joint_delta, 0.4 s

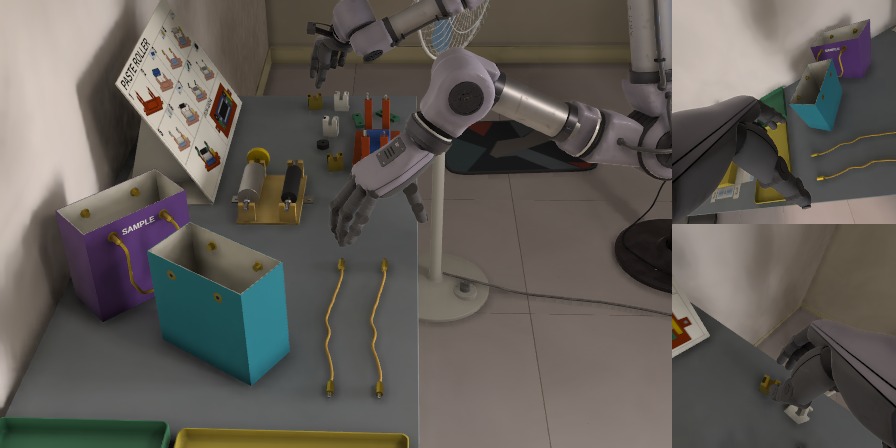R joints -15 25 78 -19 -56 117, 332 -562 77, 29 -1 -96, -6 -100 0, 31, tips 15 24 124, 22 70 126, 5 70 125, -11 40 66, -27 38 60. L joints -12 18 131 12 -81 12, 400 320 287, 0 0 -100, -100 0 0, 96, tips 15 12 123, 26 -105 124, 5 -106 125, -16 -106 122, -40 -102 103. Torso joints 663. Base. Camera 653 1379 1041, -15 -81 -57, -98 20 -3

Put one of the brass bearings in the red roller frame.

R548470383446576523499t500500500i500500500m500500500r500500500l500500500 B500500500
